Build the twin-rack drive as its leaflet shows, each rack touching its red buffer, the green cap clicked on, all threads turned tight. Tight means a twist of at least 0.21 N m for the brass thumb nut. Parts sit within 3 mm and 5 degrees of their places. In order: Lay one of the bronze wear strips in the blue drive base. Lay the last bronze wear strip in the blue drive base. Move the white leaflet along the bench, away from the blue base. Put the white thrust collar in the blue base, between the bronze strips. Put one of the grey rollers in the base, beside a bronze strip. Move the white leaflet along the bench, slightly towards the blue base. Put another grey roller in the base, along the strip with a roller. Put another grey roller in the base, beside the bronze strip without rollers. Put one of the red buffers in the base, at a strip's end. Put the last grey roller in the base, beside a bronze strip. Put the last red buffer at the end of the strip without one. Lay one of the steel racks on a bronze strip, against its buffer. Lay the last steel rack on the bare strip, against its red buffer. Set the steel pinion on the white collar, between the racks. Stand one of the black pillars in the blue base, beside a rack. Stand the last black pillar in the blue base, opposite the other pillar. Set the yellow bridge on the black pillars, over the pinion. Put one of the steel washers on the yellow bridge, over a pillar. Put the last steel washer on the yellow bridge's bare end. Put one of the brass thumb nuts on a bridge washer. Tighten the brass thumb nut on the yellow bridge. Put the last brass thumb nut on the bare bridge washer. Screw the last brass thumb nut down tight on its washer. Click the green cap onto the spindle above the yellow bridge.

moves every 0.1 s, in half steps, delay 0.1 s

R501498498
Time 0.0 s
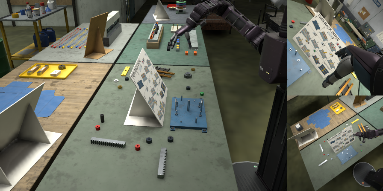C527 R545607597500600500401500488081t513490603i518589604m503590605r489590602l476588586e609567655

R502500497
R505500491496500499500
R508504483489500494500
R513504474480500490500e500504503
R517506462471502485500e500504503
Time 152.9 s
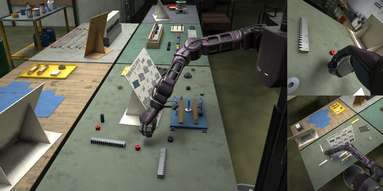C527 R500670493500600499421499439019t512523604i520556606m505554605r492534550l482533545e554598556

R561420548501470498500t501504499l500501499
R582450567501460498500t501503499i500497499m500500499r500501500l500501500
R598474582501450498500l500500501
R606490586501446498500t500503499m500501500r500500502l500500502e537472608
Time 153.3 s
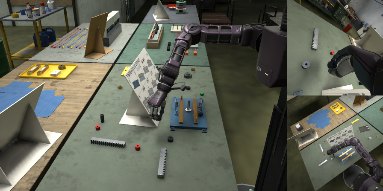C527 R513657504499600500436499423020t513523604i520556605m505554604r492535549l482534544e555584573

R609498588501444498500t501506499i499495499m500499500e545478604
R610500590501444498500t501509498i499494498m500497499r500501499l500500499e552490599
R608502593500440497500t501510498m500496499
R605500596500436497500t501509498i499493498r500500498l500501498
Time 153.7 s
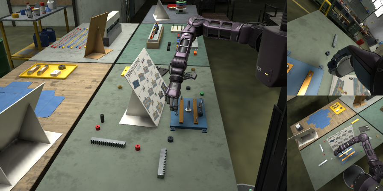C527 R535656524499600500473500404018t512523604i520555605m505554604r492535549l482534545e566581599

R601500598500432497500r499501498
R597500600501430498500t502508498i499494499l500501499
R593500599501428498500t502507498i499495499m500498499
R586500598501428498500t501506499e568510553
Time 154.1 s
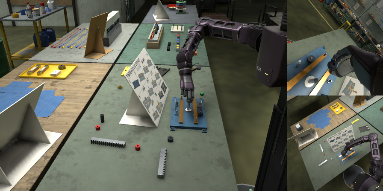C527 R554656544499600500520500402018t513523604i520555605m505553604r491536547l481535543e582586616

R574504587500436497500t501505499i499496499m500499500e554506538
R561510574500446497500r500499501l501499501e543502529
R548526556501458498500
R531548535501472498500t501505499i500496499m500499500r500499502l501499501
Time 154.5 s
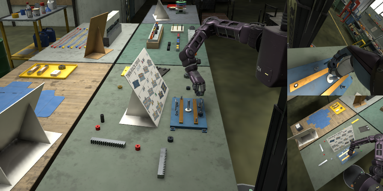C527 R567658559499600499554500416019t513523604i520555605m505554605r491535548l482534544e591587622

R518560519501484498500t501504499l500500501
R507554508i500497499l500500501
R502534501t500503499m500500499r500500501l500500501
R501516498r500500501l501499501
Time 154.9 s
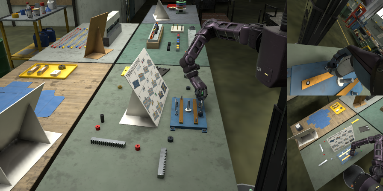C527 R569668562500600499560499420020t513522604i520555605m505554605r491535550l482534545e590591621

Rt500505499i499496499
Rt501508499i499495499m500498500
Rt502511498i499494499m500496500r500500498l500501499
Rm500496499l500501498
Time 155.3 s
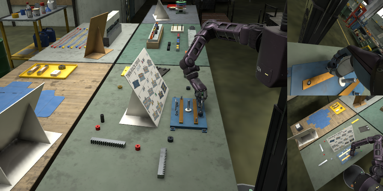C527 R569669562500600500560500420018t512524604i520556605m505554605r491535550l482534546e590591621

R499500494t502508498
R499502492501500498500t501503499i499496499m500499499r500501499
R497504490r500500501l500500501
R497504490501500498500
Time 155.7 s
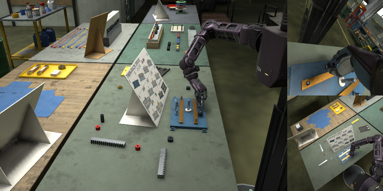C527 R569669561501600500560500420019t513523604i520555606m505553605r491535548l482534544e589591621

R498506493t500503499m500500501r500499502l501499502
R501506496t500504499
R501506498m500499500r500500501
R501506498
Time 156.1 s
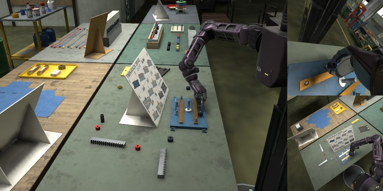C527 R568671560501600500560500420020t513522604i520555606m505554605r492534551l482533546e587592620

R501504498
R501502498
hold
hold
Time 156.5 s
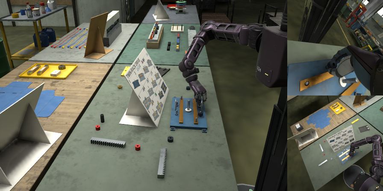C527 R568671560501600500560500420019t513522604i520555606m505553605r492535551l482533546e587592620

hold
R501506498
R501514498498500499500t501503500i500497500
R501518498t500501500i500499500m500499500
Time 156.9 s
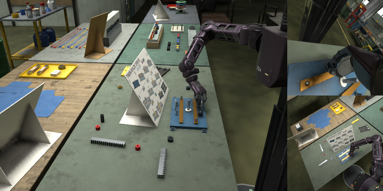C527 R568672561501600500560499420019t513522604i520555606m505553605r492535551l482533546e587592619

R501516498497500500500t500499500i500501500m500501500
R501510498t500497500i500503500m500503500
Rt500495500i500505500m500506500
Rt500492500i500508500m500510500r500500502l500500501
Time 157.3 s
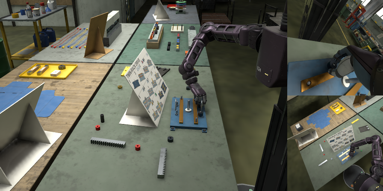C527 R568675561501600498560498420026t512519604i520558606m505557605r492535551l482533546e586594619

Rt500495500r500499502
Rr500499503l500500501
Rl500500501
Rr500500502l500500501
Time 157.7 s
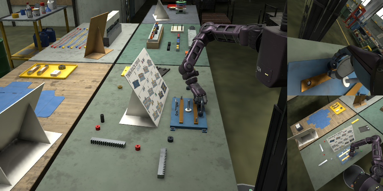C527 R568675561501600498560498420038t512514604i520564606m505564605r492534554l482533547e586594619

R501492498l500500501
R501480498r500500501l500500501
R500460497l500500501
R496434492500502500500l500500501e513472510
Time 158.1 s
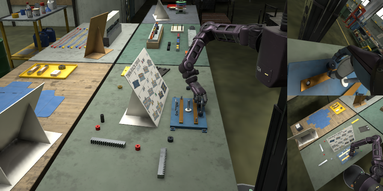C527 R568671561501600498560498420038t512514604i520565606m505565605r492534555l482533549e588593620

R489422481500506500500t500499500i500501499m500501500e508464509
R479428463500512500500
R463450440501520498500i500501500l501500501
R446470417501528498500
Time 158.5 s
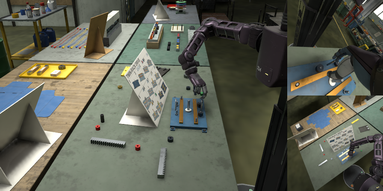C527 R564658554501600499553498415039t512513604i520566605m505565605r492534555l482533550e586587619

R436490401500532500500
R431498394502534501500
R429500390500536503500e427496425
R428500387499538502500e432492421
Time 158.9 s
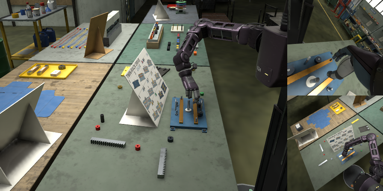C527 R550656534501600500533499406040t512513604i520566606m505566605r492534555l482533550e572587606

R428500387499538502500e436490414
R429500390500538503500
R429500390500536503500
R430500391500536503500
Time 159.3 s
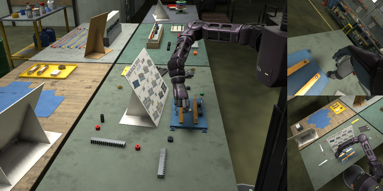C527 R538656516501600500511500401040t512513604i520566606m505566605r492534555l482533550e563585593

R436510401499534502500
R446524417500528503500e474508413
R462548442500520503500e481526427
R476568463500514503500e491542447
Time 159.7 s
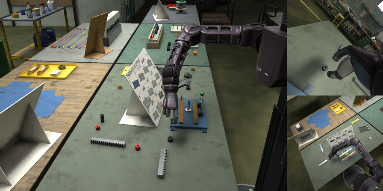C527 R525661496501600500489500401040t512513604i520566606m505566605r492534555l482533550e554587571

R489570481e498548468
R498556493e501540483
R501536498e502528494
Re501512498
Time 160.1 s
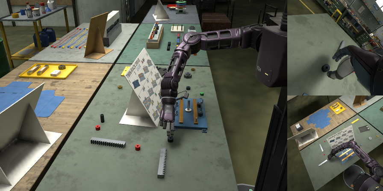C527 R524672494500600500486500401040t512513604i520566606m505566605r492534555l482533550e554595566

hold
hold
hold
R503508500
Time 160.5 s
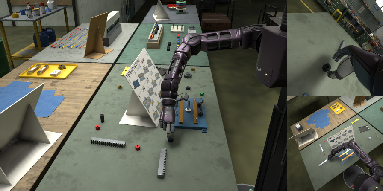C527 R523672494500600500486500401040t512513604i520566606m505566605r492534555l482533550e554595566

R503518500
R503530500
R503534500t500506500i500494500m500494500
R504530498t501503500i500498500m500499500
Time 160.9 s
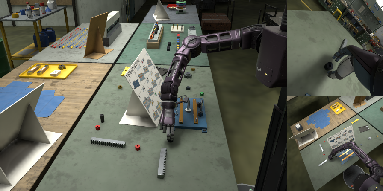C527 R524678494500600500486500401037t512514605i520564606m505564605r492534555l482533550e555600565

R504524498t501508499i500496499m500497499r500500499l500500499
R504514498t500504500i500494500m500495500r500501500l500499500
Rt500504500i500495500m500495500r500500501
Rt500503500i500496500m500496500r500500501
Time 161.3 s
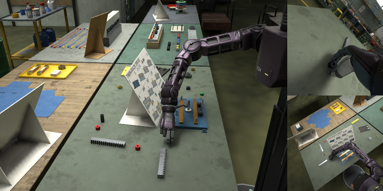C527 R524681494500600500486500401025t513521604i520558605m505559605r492534555l482532550e555602565

Rt500501500m500499500
Rt500506499i500496499m500497499r500500498l500501499
Rt501511497i499493498m500495498l501500498
Rt500507498i499496499m500497499r500500497l501500498
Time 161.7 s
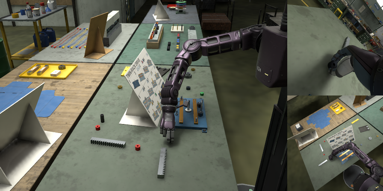C527 R524681494500600500486500401020t513523604i520556605m505556604r492534554l482533549e555602565

Rt501507498i499495499m500497499l501500498
Rt501508498i499494499r500500498l500500498
R501492498r500500498l500500498
R501480498m500496499r500500498l500500498
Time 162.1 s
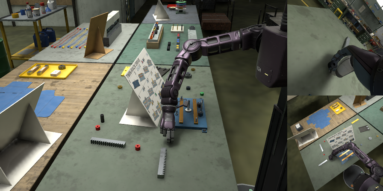C527 R524681494500600500486500401020t513524604i520556605m505556604r492534552l483533547e555602565

R502454501500502500500r500500498l500500498e492456507
R504424508500504500500
R508404522500508500500t501509498r500500498l500501498
R512404543500514500500t501510497r500501498
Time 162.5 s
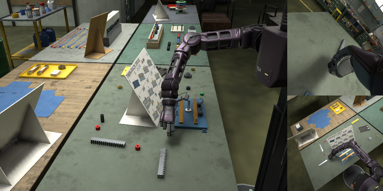C527 R524668496500600500484500401019t513523604i520556605m505555604r492533550l482533544e554590569

R517420572500522500500t501511497i499493498
R523446600501532498500l500501499e532422589
R530470618501538498500t502511497m500495499r499501499e544460609
R533488626500540497500e560512631
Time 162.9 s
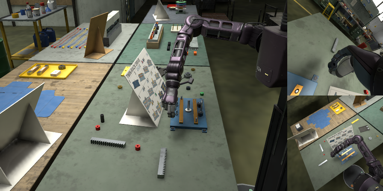C527 R528656514500600500465500406019t512524604i520555605m506555605r492535548l482534543e559575585

R534498628500542500500l500501500e580548644
R533500633500544500500t501510498m499496499r500501499e594550636
R530500633502544501500e602534616
R529498628501540498500t501509498i500494499m500497499
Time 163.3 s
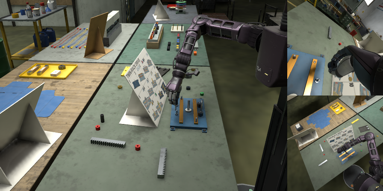C527 R534656541499600499439499421019t513524604i520555605m505555605r491536547l482535543e577583612

R530504618501538498500t501508498
R525510601501532498500t501507498i499495499m500498499
R519530576501526498500t501506499i499496499m500499499
R512552550501516498500t501504499r500500501l500499501
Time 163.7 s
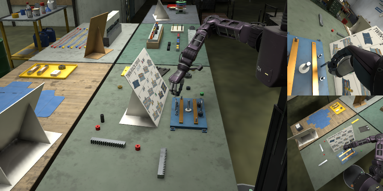C527 R539658562500600499423499437019t513523604i520555606m505555605r491536547l482535543e594586624

R506560525502508501500i500497499m500499500r500500502
R503552510502504501500l501499502
R501532498t501506499i499496499
hold
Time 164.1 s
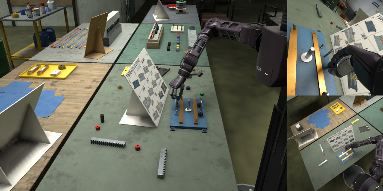C527 R539668565500600500420500440020t513523604i520556605m505555605r492536549l482534545e594590624

Rt501507499i499495499m500498499
R501498498
Rt501506499
Rt500504499i499496499m500499500
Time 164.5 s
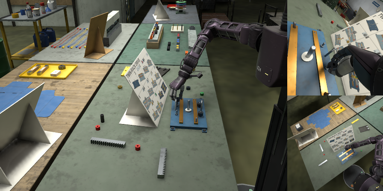C527 R539669565500600500420500440020t513523605i520556606m505555605r492536549l482534545e594590624

R501502498r500499501
R501504498t500503499l500500501
R501506498499500502500i500497499r500499502
R501508498m500500499l500500501
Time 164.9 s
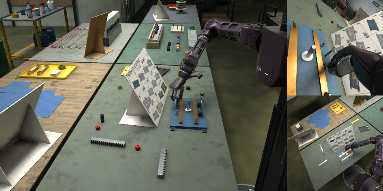C527 R539669565500600500420500440020t512522604i520555605m505555605r492535550l482534545e594591624

R501508498t501505499
R500506497m500499500
R501504498t501506499i499496499m500498500
R501502498t501507499i499495499m500497500r500501499l500500499
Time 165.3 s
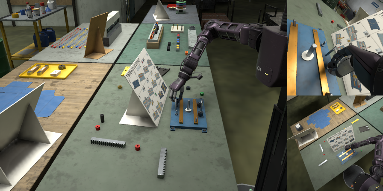C527 R539671565499600499420499440020t512523604i520556605m505555605r492534551l482534546e593592623

Rr500501498
Rt501506499m500498499
Rt501504499i499496499m500499499
R501502498
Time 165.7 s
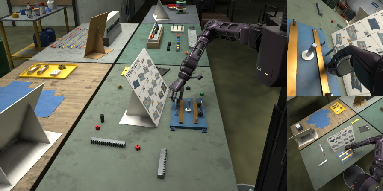C527 R539671565499600499420499440020t513523605i520555605m505555605r492535549l482534545e593592623

R501510498503500500500t501503499i499497499m501500500r500499501l501500501
R501516496t500502500i500498500m501500500r500500501
R501520496504500501500t499500500i500499500m500499500r500501500l499500500
R500514497t500498500i500502500m499502500r500501499l499500499
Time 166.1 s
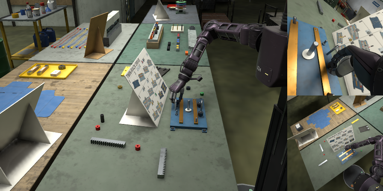C527 R539674565499600501420500440021t512522605i520556606m506555605r492535550l482534546e592593623

R501506498t501496500i500504500m499504500r500500499
Rt501491500i500509500m500509500r500499501l501500501
Rt500493500l501499502
R501500498t500496500r500500503l501499503
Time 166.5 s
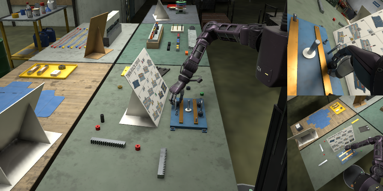C527 R539675565499600502420500440036t513515605i520564606m505563605r492535550l482534546e592594622

Ri500501500
Rr500500502l500499502
R501498498t500501500i500499500m500499500r500500502l500500501
R501490498l500500501
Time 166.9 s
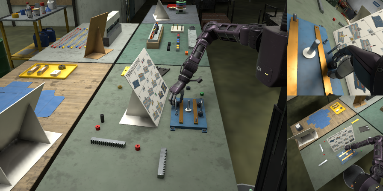C527 R539675565499600501420500440038t513514605i520565606m505564605r492535553l482532549e592594622

R501480498r500500501l500500501
R501460498r500499501
R501442498498500499500e514466511
R500430497e519468512
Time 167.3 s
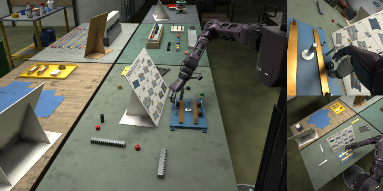C527 R539668565499600501420500440037t513515605i520564606m505564605r492534555l482532550e594590624

R500432497498500499500r500500501e523478513
R502450497e523494510
R501468498498500499500e514492508
R501484498e506496502
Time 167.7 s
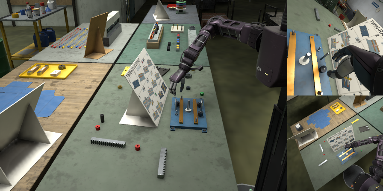C527 R539657565499600500420500440037t513515605i520564606m505564605r492534556l482532550e598587626

hold
hold
hold
hold
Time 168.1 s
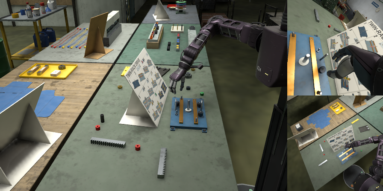C527 R539657565500600500420500440037t513515605i520564606m505564605r492534556l482532550e598587626

hold
R500500497
hold
hold
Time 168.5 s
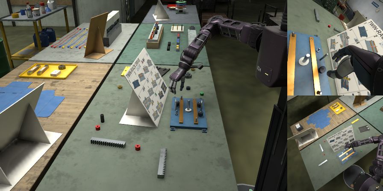C527 R539657565500600500420500440037t513515605i520564606m505564605r492534556l482532550e598587626

hold
B501504500
B504516500
B508531501
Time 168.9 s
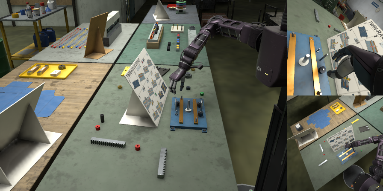C527 R539657565500600499420499440037t513515605i520564606m505564605r492534556l482532550e598587625

B511542501
B511543501
B508534501
B504517501
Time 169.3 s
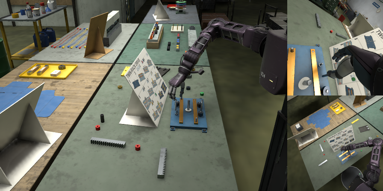C527 R536656543500600501420500440037t513515605i520564606m505564605r492534556l482532550e595587606

hold
hold
hold
hold
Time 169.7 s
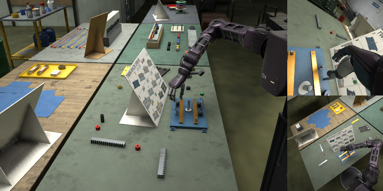C527 R536657546500600499420499440037t513515605i520564606m505564605r492534556l482532550e595587606

hold
hold
hold
hold
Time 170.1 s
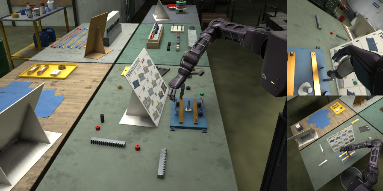C527 R536657544500600500420500440037t513515605i520564606m505564605r492534556l482532550e595587605

hold
hold
R493500487500502500500
R483500474
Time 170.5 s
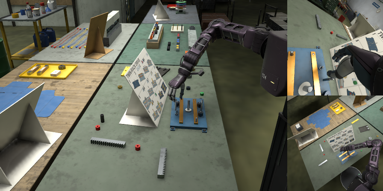C527 R536657544500600500420500440037t513515605i520564606m505564605r492534556l482532550e595587605

R464500449500506500500
R444498425500508500500
R430498404500512500500
R422498395500512500500
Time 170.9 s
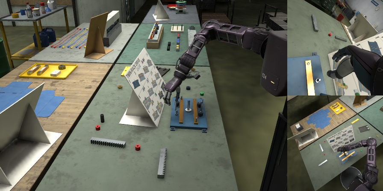C527 R526657531500600500417500444037t513515605i520564606m505564605r492534556l482532550e579587596

R419498390502512501500e403504406
R419498390502512501500e412504398
R418498387500514503500e423508391
R418498387499514502500e432508383
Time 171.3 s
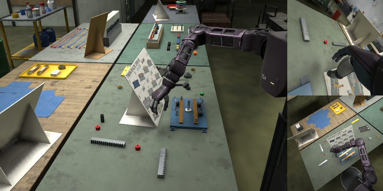C527 R509657509500600500412500452037t513515605i520564606m505564605r492534556l482532550e561589575

R419498390499514502500
R420500391500512503500
R429510403502512501500
R440526417502510501500
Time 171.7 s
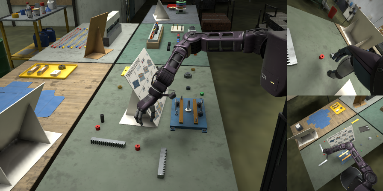C527 R494658488501600500409501459037t513515605i520564606m505564605r492534556l482532550e552592550

R457552441500508503500
R474570465
R488564486
R495546496
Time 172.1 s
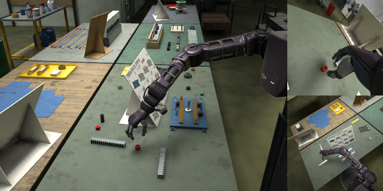C527 R488668480501600500407501463037t513515605i520564606m505564605r492534556l482532550e551599537

R500522500
R502508501
hold
hold
